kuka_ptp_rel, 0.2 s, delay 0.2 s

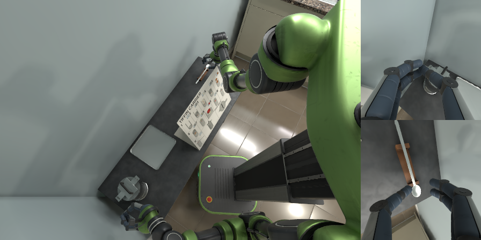R joints 80 24 62 -5 -99 -45, 218 -743 860, 42 -19 -89, 70 -56 45, 36, tips 0 -27 146, 12 26 147, -12 26 146. L joints 11 -9 132 50 -78 67, 555 201 1141, 85 0 -53, 0 -100 0, 0, tips 0 4 145, 12 -5 146, -12 -4 147. Torso joints 739. Base. Camera 316 123 1937, 6 -38 -92, -100 -5 -4

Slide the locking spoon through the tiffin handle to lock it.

R: PTP_REL {A1 0.40, A2 0.37, A3 -0.97, A4 -0.77, A5 1.21, A6 -0.78}
R: GRIP(36.4)
L: GRIP(0.3)
